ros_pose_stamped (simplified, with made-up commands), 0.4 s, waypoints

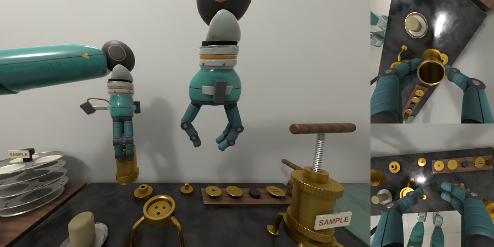R 465 55 217, 33 9 -94, 27 -96 0, 34, tips 0 -26 145, 12 25 147, -12 26 147. L 453 273 172, 0 0 -100, 76 65 0, 41, tips 0 29 145, 12 -29 146, -12 -29 146. Camera 197 28 291, 95 29 -14, 29 -96 0
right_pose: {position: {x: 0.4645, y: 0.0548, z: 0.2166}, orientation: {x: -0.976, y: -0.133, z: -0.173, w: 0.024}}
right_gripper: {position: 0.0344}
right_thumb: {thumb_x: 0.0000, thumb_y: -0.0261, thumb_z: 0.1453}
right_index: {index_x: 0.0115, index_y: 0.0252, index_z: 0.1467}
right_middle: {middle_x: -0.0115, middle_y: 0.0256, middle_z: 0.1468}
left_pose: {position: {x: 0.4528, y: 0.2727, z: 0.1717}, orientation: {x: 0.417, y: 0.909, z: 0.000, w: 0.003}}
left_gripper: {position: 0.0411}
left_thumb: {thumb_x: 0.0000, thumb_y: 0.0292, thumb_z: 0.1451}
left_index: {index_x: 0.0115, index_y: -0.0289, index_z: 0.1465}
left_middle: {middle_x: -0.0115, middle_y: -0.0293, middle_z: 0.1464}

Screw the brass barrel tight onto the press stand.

right_pose: {position: {x: 0.4867, y: 0.0128, z: 0.2533}, orientation: {x: -0.952, y: -0.147, z: -0.266, w: 0.039}}
right_gripper: {position: 0.0339}
right_thumb: {thumb_x: 0.0000, thumb_y: -0.0264, thumb_z: 0.1455}
right_index: {index_x: 0.0115, index_y: 0.0252, index_z: 0.1469}
right_middle: {middle_x: -0.0115, middle_y: 0.0249, middle_z: 0.1468}
left_pose: {position: {x: 0.4418, y: 0.2136, z: 0.1826}, orientation: {x: 0.179, y: 0.984, z: 0.001, w: 0.000}}
left_gripper: {position: 0.0273}
left_thumb: {thumb_x: 0.0000, thumb_y: 0.0048, thumb_z: 0.1364}
left_index: {index_x: 0.0115, index_y: -0.0094, index_z: 0.1408}
left_middle: {middle_x: -0.0115, middle_y: -0.0095, middle_z: 0.1407}
